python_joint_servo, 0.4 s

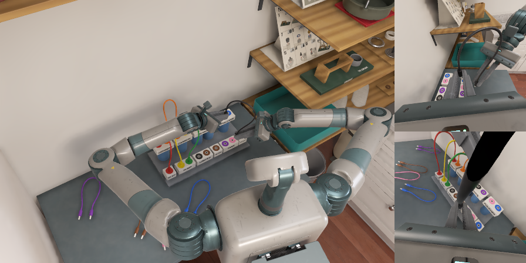R joints 83 60 -100 124 67 -36 9, 585 -160 222, 39 58 -72, 87 -48 9, 13. L joints 76 31 -79 115 54 -42 29, 628 -98 333, 39 -77 -50, -89 -46 0, 13. Torso joints 800. Base. Camera -345 375 1559, 59 -21 -78, -30 -95 3
right.servo_j([1.456, 1.042, -1.744, 2.156, 1.167, -0.622, 0.151])
right.gripper.move(0.013)
left.servo_j([1.318, 0.533, -1.387, 2.002, 0.948, -0.735, 0.512])
left.gripper.move(0.013)
torso.move(0.800)
base.move(0.000, 0.000, 0.000)

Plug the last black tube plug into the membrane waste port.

right.servo_j([1.573, 0.930, -1.711, 1.938, 1.704, -0.716, -0.377])
right.gripper.move(0.000)
left.servo_j([1.169, 0.540, -1.305, 2.244, 0.512, -1.117, 0.937])
left.gripper.move(0.000)
